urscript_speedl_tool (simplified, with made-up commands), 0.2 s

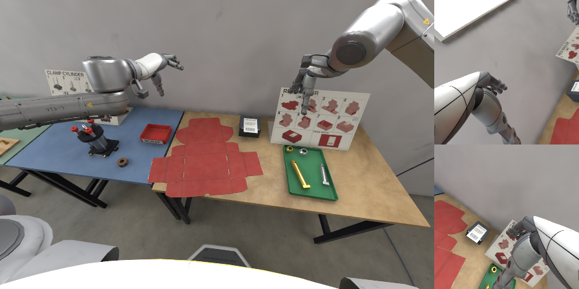R 275 300 449, 0 100 0, 11 0 99, 104, tips 9 -10 133, 25 112 135, 7 113 135, -11 113 131. L -177 289 560, 18 81 56, -51 56 -65, 104, tips 9 10 133, 25 -112 135, 6 -113 135, -11 -113 131. Base. Head 6 50. Camera 671, 0 77 64, 100 0 0

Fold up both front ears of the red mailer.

right: speedl(in_tool([0.000, 0.000, 0.000, 0.00, 0.00, 0.00]), a=5)
right: rq_move(0)
right: set_thumb([0.000, 0.000, 0.000])
right: set_index([0.000, 0.000, 0.000])
right: set_middle([0.000, 0.000, 0.000])
right: set_ring([0.000, 0.000, 0.000])
left: speedl(in_tool([0.137, 0.157, 0.012, 0.06, 0.34, 1.07]), a=5)
left: rq_move(0)
left: set_thumb([0.000, 0.000, 0.000])
left: set_index([0.000, 0.000, 0.000])
left: set_middle([0.000, 0.000, 0.000])
left: set_ring([0.000, 0.000, 0.000])
set_base([0.000, 0.000, 0.00])
set_head([0.00, 0.00])
